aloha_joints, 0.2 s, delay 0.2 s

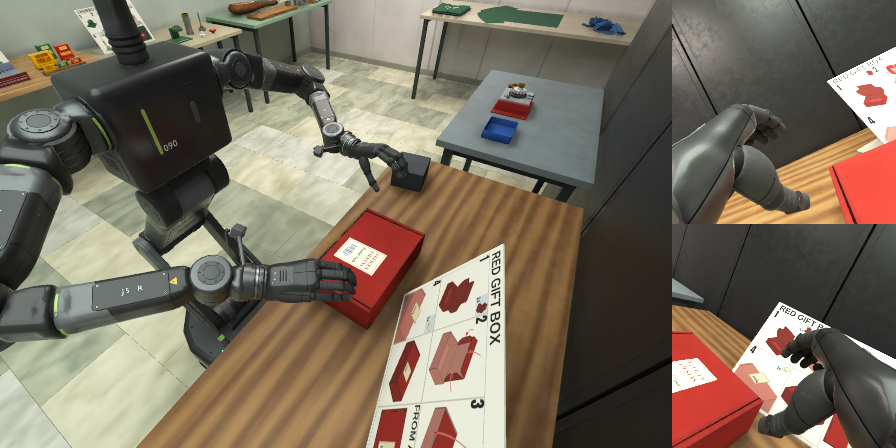R joints 71 51 -89 105 1 -16 90, 550 -83 184, 39 51 -77, 72 36 60, 80, tips 15 -1 124, 21 94 125, 4 95 125, -12 94 122, -27 92 108. L joints 11 68 -35 122 -40 -34 111, 496 282 182, 75 -22 -63, -65 -2 -76, 80, tips 15 1 124, 21 -94 125, 4 -94 126, -12 -94 122, -27 -95 107. Torso joints 325. Base. Camera 754 -370 712, -39 59 -71, 84 54 -1
[0.184, 1.194, -0.614, 2.121, -0.695, -0.588, 1.933, 0.84, 0.015, 0.001, 0.124, 0.021, -0.094, 0.125, 0.004, -0.094, 0.126, -0.012, -0.094, 0.122, -0.027, -0.095, 0.107, 1.241, 0.888, -1.552, 1.834, 0.015, -0.276, 1.571, 0.83, 0.015, -0.001, 0.124, 0.021, 0.094, 0.125, 0.004, 0.095, 0.125, -0.012, 0.094, 0.122, -0.027, 0.092, 0.108, 0.325, 0.000, 0.000, 0.000]

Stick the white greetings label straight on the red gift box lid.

[0.116, 1.291, -0.521, 2.079, -0.735, -0.486, 2.105, 0.84, 0.015, 0.001, 0.125, 0.021, -0.095, 0.125, 0.004, -0.094, 0.126, -0.012, -0.095, 0.122, -0.027, -0.096, 0.107, 1.195, 0.965, -1.504, 1.902, -0.058, -0.323, 1.651, 0.84, 0.015, -0.001, 0.125, 0.021, 0.093, 0.125, 0.004, 0.095, 0.125, -0.012, 0.095, 0.122, -0.027, 0.095, 0.106, 0.325, 0.000, 0.000, 0.000]
